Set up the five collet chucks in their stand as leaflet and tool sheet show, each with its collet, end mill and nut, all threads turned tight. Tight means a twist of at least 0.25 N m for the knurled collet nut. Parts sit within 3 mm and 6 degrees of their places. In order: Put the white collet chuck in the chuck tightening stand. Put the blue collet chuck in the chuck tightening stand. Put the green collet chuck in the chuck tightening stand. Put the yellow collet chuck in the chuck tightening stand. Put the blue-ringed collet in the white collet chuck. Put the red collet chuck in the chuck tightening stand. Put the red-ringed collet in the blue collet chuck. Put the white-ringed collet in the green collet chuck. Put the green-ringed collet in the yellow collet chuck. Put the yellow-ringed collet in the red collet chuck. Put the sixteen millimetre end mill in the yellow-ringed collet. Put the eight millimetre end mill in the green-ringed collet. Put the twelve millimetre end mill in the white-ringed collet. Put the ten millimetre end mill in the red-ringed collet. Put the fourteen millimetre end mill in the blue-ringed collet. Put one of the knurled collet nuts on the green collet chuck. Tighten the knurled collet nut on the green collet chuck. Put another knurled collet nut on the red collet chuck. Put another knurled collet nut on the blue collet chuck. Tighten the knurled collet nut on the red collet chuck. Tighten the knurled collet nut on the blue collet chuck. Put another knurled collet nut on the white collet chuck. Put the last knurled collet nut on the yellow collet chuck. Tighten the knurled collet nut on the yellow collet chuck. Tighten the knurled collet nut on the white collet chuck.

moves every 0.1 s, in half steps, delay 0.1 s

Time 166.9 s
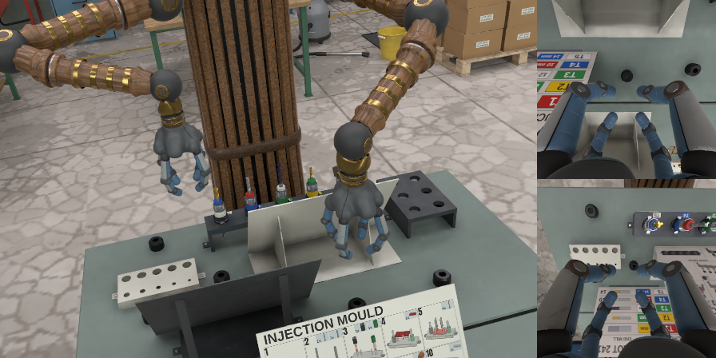C532 R421694553500600500585500448058t500461679i539500679m500539679r461500679e322598576 L527716498500600501553499585058t500539679i539500679m500461679r461500678e584603577

L503606505e468570498
L503604503e467568502
L503598503e463570501
L505576503e470554503
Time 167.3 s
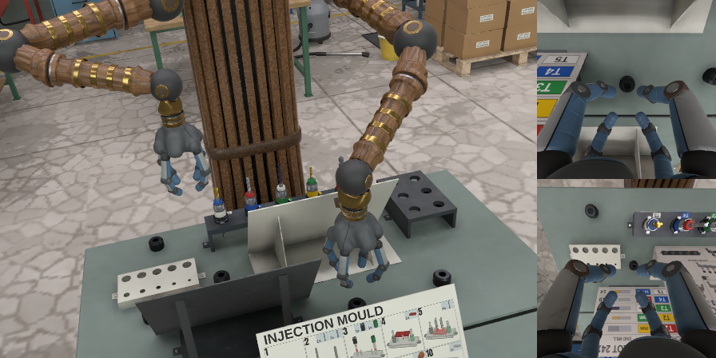C532 R421694553500600500585500448058t500461679i539500679m500539679r461500679e322598576 L527739498500600501553499585058t500539679i539500679m500461679r461500678e577618576

L503554505e476538502
L503532505
L503516503
hold
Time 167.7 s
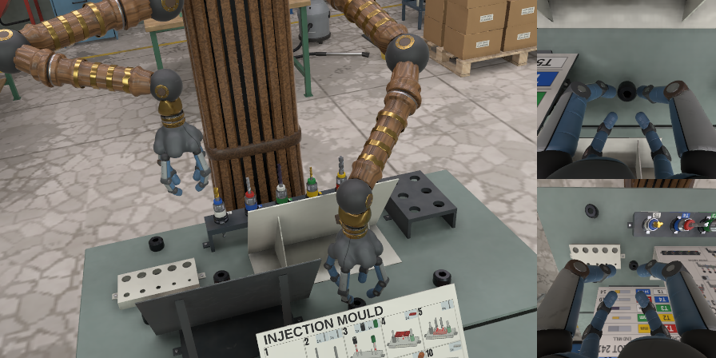C532 R421693553500600500585500448058t500461679i539500679m500539679r461500679e322598576 L527750498500600501553499585058t500539679i539500679m500461679r461500678e573626576

hold
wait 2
L503498503
L505498503
L505498503
